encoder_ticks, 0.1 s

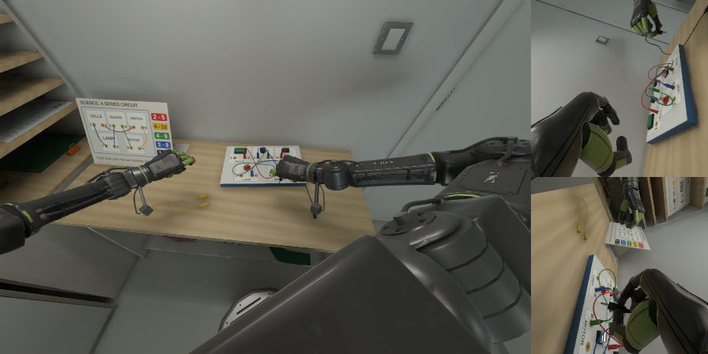R joints 23 86 -57 128 -8 -23 47, 430 -299 143, 57 -15 -81, 60 75 28, 0, tips 18 35 106, 19 57 108, 7 45 63, -10 43 57, -22 42 51. L joints 86 20 -126 61 42 39 17, 622 -13 166, 52 -55 -66, 20 82 -53, 10, tips 18 -29 106, 18 -65 107, 7 -43 74, -10 -40 67, -21 -39 60. Torso joints 437. Base. Head -29 50. Camera 90 -40 641, 56 -31 -77, -49 -87 0
2314,3024,1398,3506,1961,1790,2581,0,18,35,106,19,57,108,7,45,63,-10,43,57,-22,42,51,3032,2279,618,2739,2522,2496,2246,10,18,-29,106,18,-65,107,7,-43,74,-10,-40,67,-21,-39,60,437,0,0,2048,1714,2618

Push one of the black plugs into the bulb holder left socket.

2317,2844,1436,3483,1947,1586,2396,0,19,41,103,20,51,104,7,45,63,-11,44,56,-21,41,52,3032,2280,619,2739,2522,2497,2245,10,18,-29,106,18,-65,108,7,-43,74,-10,-40,67,-21,-39,60,436,0,0,2048,1715,2617
